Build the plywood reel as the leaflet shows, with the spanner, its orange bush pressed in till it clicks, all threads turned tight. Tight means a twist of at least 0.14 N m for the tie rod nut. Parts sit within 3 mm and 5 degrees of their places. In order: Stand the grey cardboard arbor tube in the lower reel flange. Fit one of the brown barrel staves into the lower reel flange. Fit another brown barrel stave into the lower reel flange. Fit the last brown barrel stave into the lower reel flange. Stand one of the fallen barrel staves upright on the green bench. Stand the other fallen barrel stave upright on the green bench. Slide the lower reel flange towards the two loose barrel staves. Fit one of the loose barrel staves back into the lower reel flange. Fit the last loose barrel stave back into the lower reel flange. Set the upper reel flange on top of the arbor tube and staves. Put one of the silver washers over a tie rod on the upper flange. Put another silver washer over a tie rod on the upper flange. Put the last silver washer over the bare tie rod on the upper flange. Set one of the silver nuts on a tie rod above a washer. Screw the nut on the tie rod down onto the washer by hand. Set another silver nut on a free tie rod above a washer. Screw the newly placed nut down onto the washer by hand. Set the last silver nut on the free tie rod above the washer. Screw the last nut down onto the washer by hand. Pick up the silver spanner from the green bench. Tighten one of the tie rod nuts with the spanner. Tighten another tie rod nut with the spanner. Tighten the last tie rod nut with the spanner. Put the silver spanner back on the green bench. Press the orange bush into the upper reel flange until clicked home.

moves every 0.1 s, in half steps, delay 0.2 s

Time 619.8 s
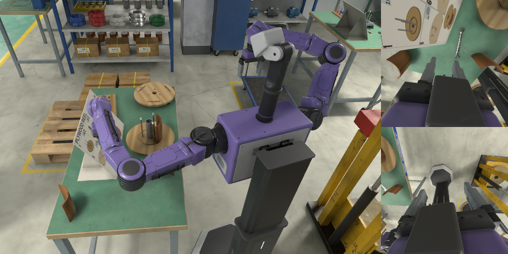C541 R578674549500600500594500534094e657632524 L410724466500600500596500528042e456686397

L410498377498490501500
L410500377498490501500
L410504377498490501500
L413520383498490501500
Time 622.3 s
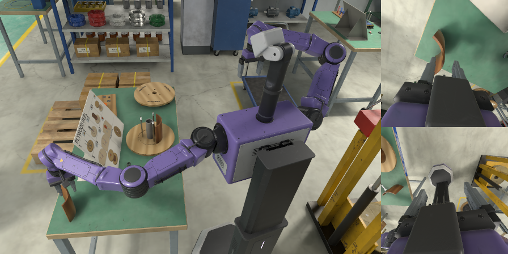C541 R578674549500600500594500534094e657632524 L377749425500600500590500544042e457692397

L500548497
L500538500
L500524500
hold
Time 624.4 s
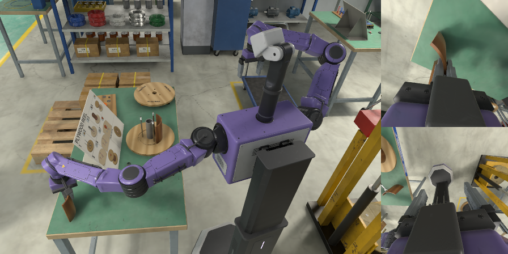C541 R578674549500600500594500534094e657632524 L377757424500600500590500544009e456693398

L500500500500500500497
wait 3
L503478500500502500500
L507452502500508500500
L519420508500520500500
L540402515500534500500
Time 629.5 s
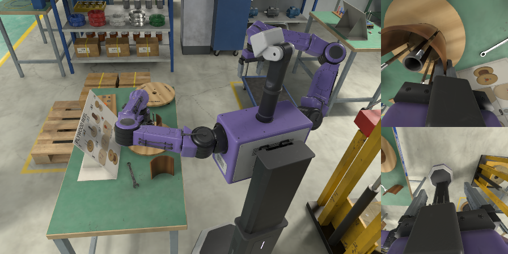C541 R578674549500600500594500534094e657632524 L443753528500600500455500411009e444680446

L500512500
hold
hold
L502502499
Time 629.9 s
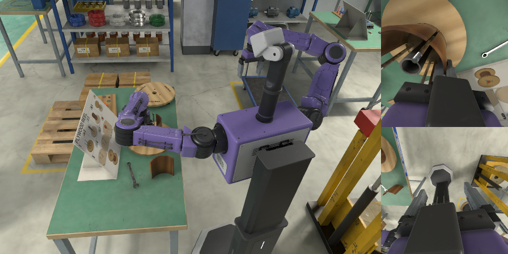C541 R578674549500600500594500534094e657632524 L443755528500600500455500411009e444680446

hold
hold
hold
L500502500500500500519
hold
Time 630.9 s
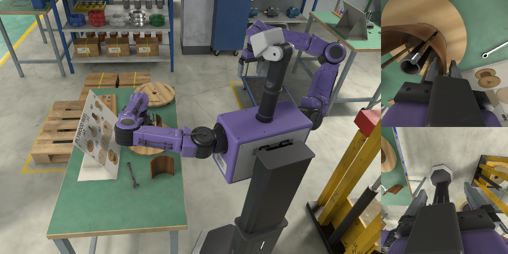C541 R578674549500600500594500534094e657632524 L443755528500600500455500411028e444680446

L500424500
L500402500
L502390499e501478492
L502392499e502478496
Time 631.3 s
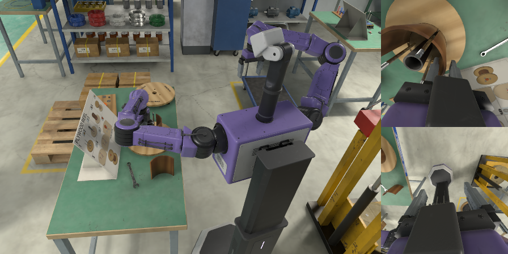C541 R578674549500600500594500534094e657632524 L443746528500600501455501411028e444678445

L500410500e502484499
L500432500
L500458500
hold
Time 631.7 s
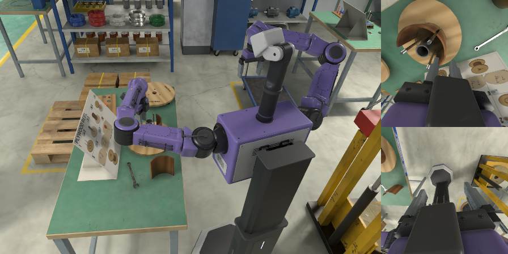C541 R578674549500600500594500534094e657632524 L443731528500600501455501411028e444675444

hold
hold
hold
hold
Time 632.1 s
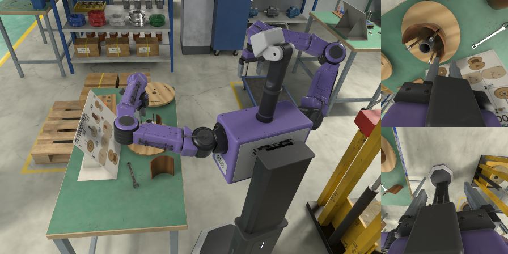C541 R578674549500600500594500534094e657632524 L443728528500600501455500411028e444674444

B502500499
B507500495
B514500488
B522500482
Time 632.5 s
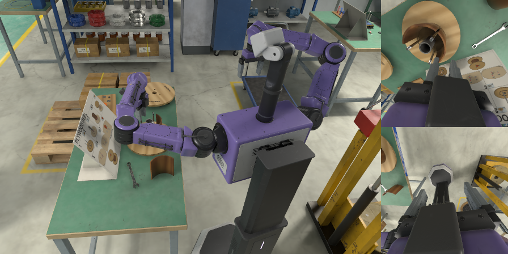C541 R578673549500600500594500533094e657632525 L443728529500600501455501411028e444674445

B530499476
L502504509 B537499470
R502502506 B544499465
B550498461
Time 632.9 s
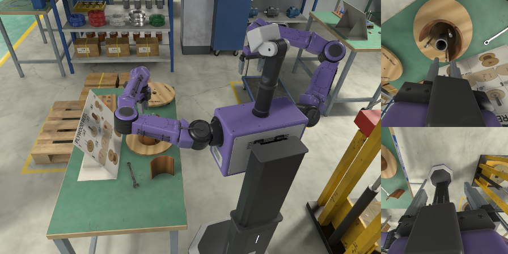C541 R582673560500600500596500527094e659632531 L446728549500600501449501414028e441674466

B555498455
L501500504 B560497452
B565497450
B569497446
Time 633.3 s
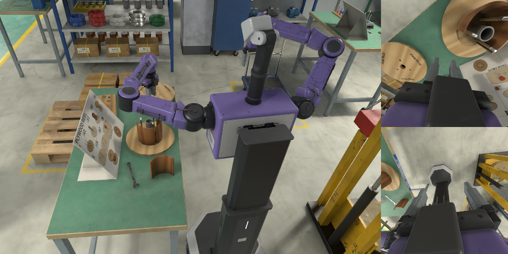C541 R590673581500600500599500515094e663632542 L454728587500600501439501421028e439674505

L502500503 B571496444
B573496441
B574496442
B575496443
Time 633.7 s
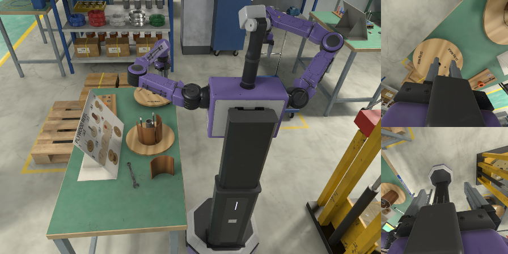C541 R605674606500600500600500498094e671632555 L472728635500600500426501432028e443674556

B575496441
B573496442
B570496444
B568496447
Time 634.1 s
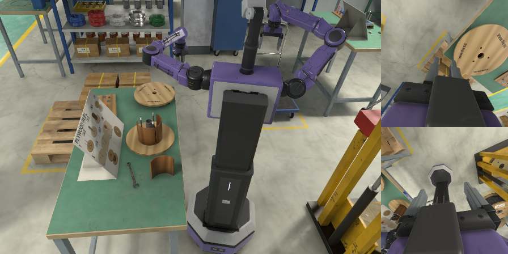C541 R625674630500600500598500481094e681632568 L498728681500600500416500446028e457674608

B564497451
B560497454
B554497458
B549498462
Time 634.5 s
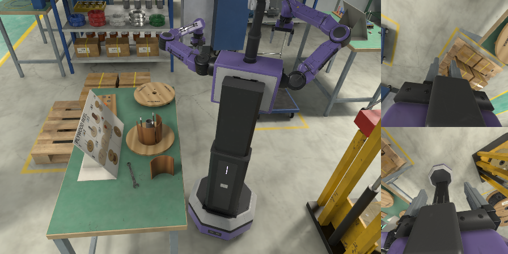C541 R645674647500600500594500467094e691632578 L528728717500600500409500459028e475674651

B542498468
B535498473
L496498495500500500500 B528499478
B521499486
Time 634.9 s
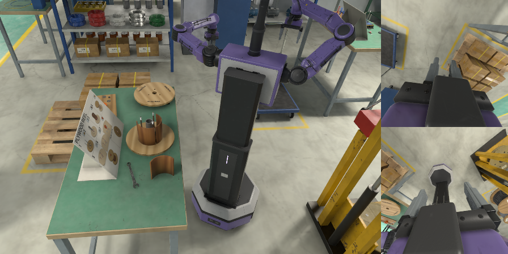C541 R661674657500600500590500457094e699632583 L551729739500600500405500469028e492674678

R495498497 L493498495 B513499491
L495498497
B501499500
B501499504
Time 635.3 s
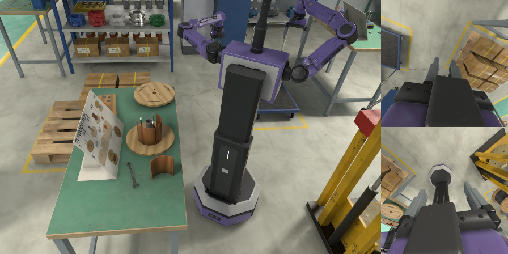C541 R665674661500600500589500455094e701632586 L558729745500600500404500471028e497674686

B503499509
B504499516
B505499522
L498502501 B506499528
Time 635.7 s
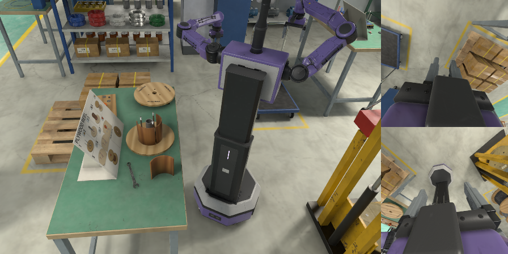C541 R663673663500600500590500457094e702632590 L554728744500600500405500469028e495674684

B508500533
R497498500 L496498498 B509500538
R498500501 B510500543
B510500547
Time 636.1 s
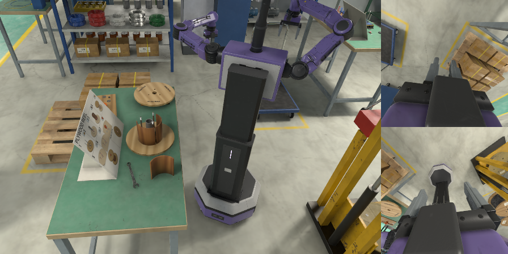C541 R657673672500600500594500465094e702632602 L541728743500600500408500461028e488674678

B512500552
L499500498 B513500556
B514500561
B515500566
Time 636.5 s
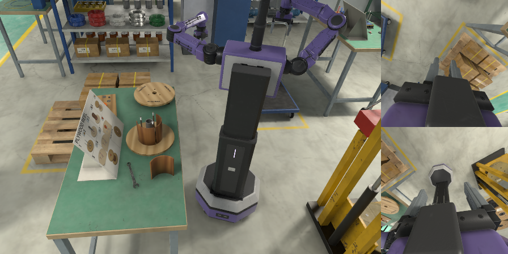C541 R647674685500600500598500478094e701632622 L522728739500600500414500448028e478674668

L497500500 B516500570
R498500501 L497500500500498500500 B516501574
B517501578
B518501581
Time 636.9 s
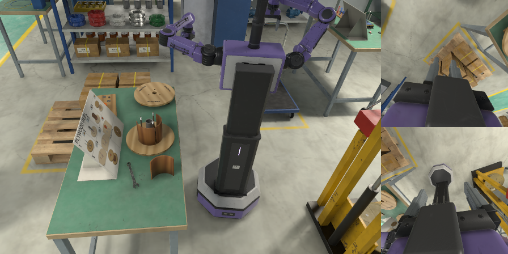C541 R630674700500600500600500497094e694632648 L497728730500600500426500433028e467674651

B519501583
B519501587
B520501589
B521502592
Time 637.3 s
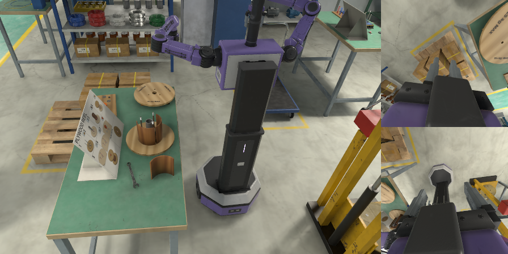C541 R606674713500600500598500519094e681632677 L470728713500600500443500418028e458674629

B521502593
B521502594
B521502594
L500500497 B522502596
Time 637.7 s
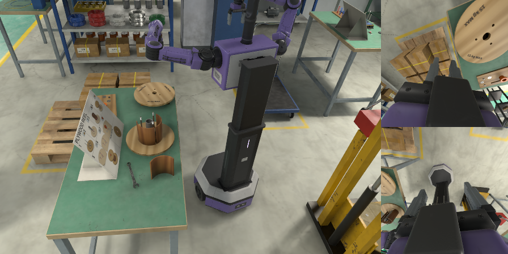C541 R577674721500600500590500543094e658632705 L445728687500600500465500406028e455674603

B522502596
B522502596
B522502596
B522502595
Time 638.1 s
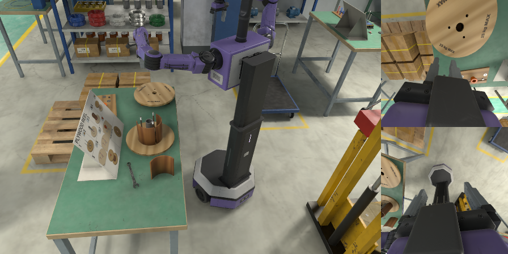C541 R545674722500600500576500565094e627632727 L426728654500600500491500400028e458674575

B521502594
B521503593
B521503592
B521502589
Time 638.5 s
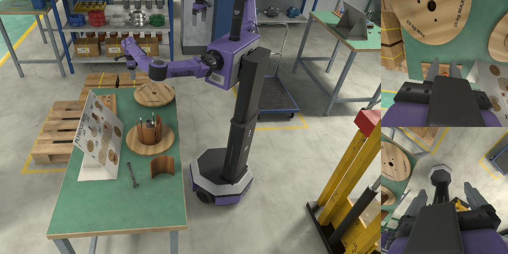C541 R514674713500600500556500583094e592632740 L417728617500600500518500402028e468674550

L500500500 B520502586
B520502584
B519502582
B518502578
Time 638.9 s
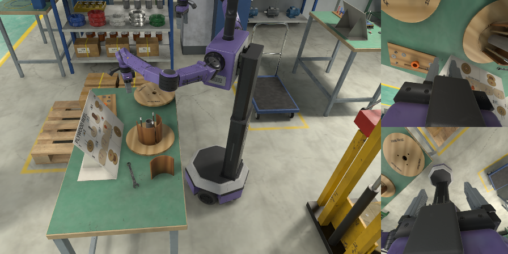C541 R487674698500600500534500594094e556632744 L418728581500600500541500409028e484674529

B518502575
B517502572
B516502569
L500500503 B515502565
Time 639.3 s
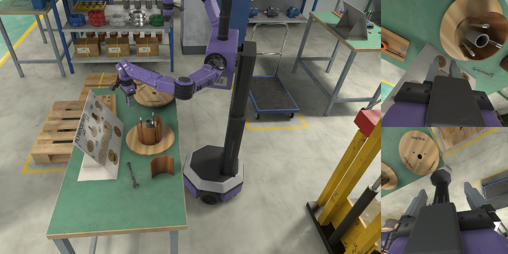C541 R468674680500600500512500599094e525632740 L426728550500600500561500420028e502674514

B515502560
B514502556
B513502552
B511501548
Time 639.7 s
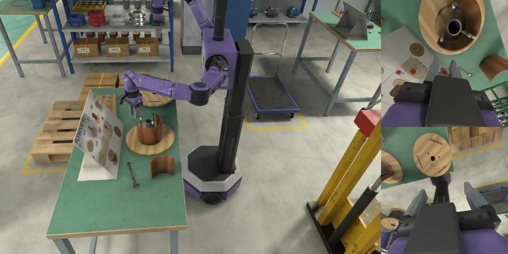C541 R453674660500600500492500600094e500632731 L439728524500600500575500434028e519674505

B510501544
L501498502 B509501540
B509501536
R501500502 B507501531
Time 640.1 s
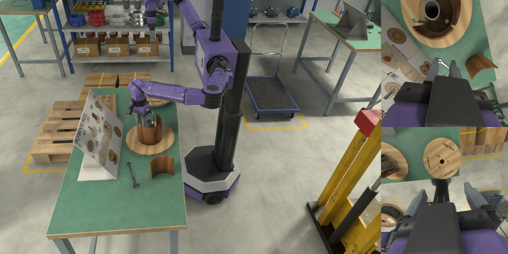C541 R447674646500600500479500598094e483632722 L450728510500600500583500444028e532674500

R500500503 B506501527
L498498501500502500500 B505501522
B504501517
L500498503 B502501511
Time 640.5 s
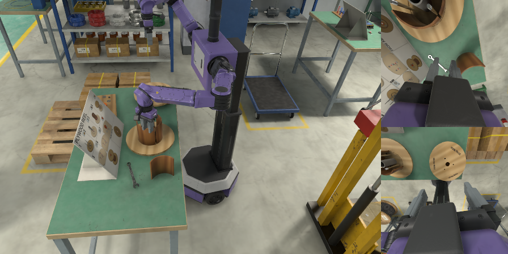C541 R444674638500600500473500596094e474632716 L456728503500600500587500450028e540674498

L500500503 B501501507
L500500503
hold
hold
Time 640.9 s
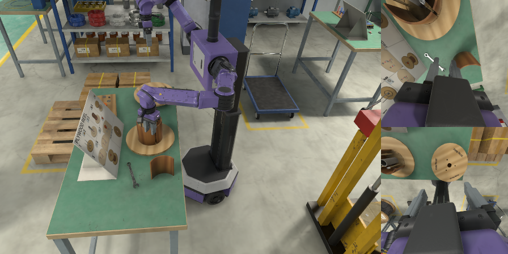C541 R444674636500600500470500596094e471632714 L458728501500600500587500451028e542674498

hold
L505488493500510500514 B500500500
L510482484500522500500
L523492461500544500500
L538514439500562500500
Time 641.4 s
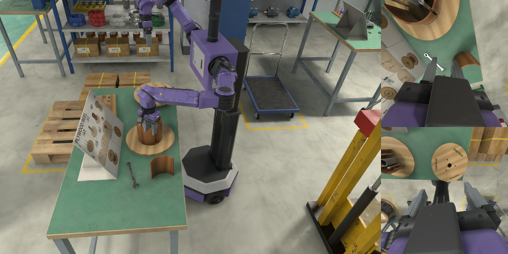C541 R443674636500600500470500596094e471632714 L459727499500600500584500446042e543674498

L554538414500582500500
L561554400500594500500
L560568404500594500500
L550576422500582500500
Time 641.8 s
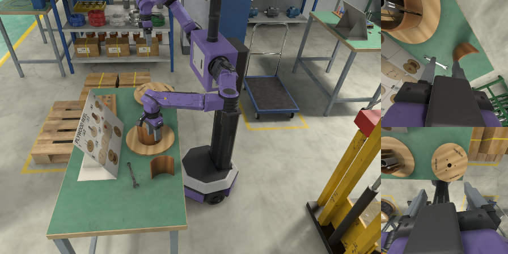C541 R443674636500600500470500596094e471632714 L465731489500600500559500419042e549678497

L533570451498556501500
L516558475
L505536491
hold
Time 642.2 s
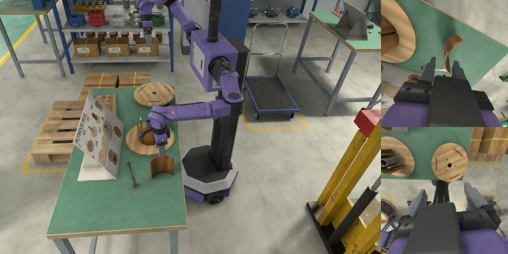C541 R444674636500600500470500596094e471632714 L472743479500600500526500403042e554681497

hold
hold
hold
hold
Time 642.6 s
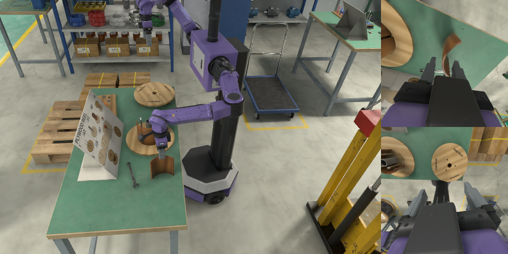C541 R444674636500600500470500596094e471632714 L472744478499600500525500403042e554681497

hold
L498518504500502497500
L497538505
L497556505
L497564502500502500500
L498560501
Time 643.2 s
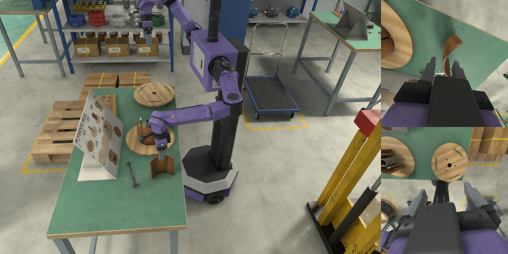C541 R444674636500600500470500596094e471632714 L472749479501600500525500403042e552682497

L500548500
L503532500
hold
hold
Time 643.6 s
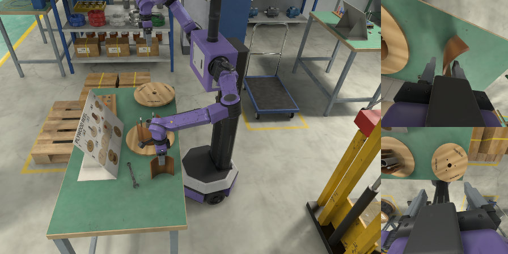C541 R444674636500600500470500596094e471632714 L471757479501600500524500403042e551683497

hold
L500500500
L500500500500500500493
hold
L500500500500500500493
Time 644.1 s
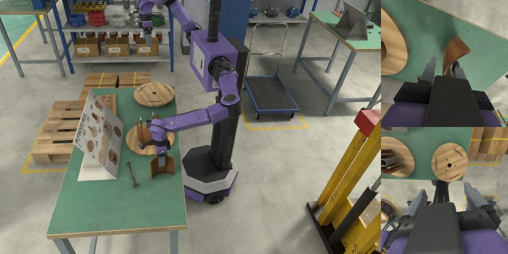C541 R444674636500600500470500596094e471632714 L472758479500600500524500403042e551683497

hold
L500498500500500500493
hold
L500498500500500500493
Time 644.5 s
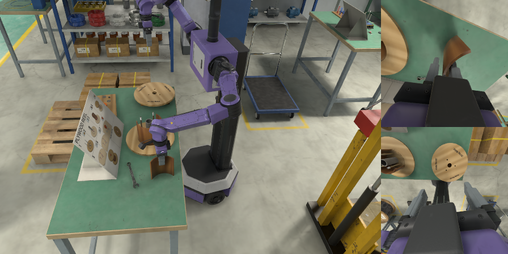C541 R444674636500600500470500596094e471632714 L472758479500600500524500403021e551683497

hold
L500500500500500500495
hold
L500500500500500500497
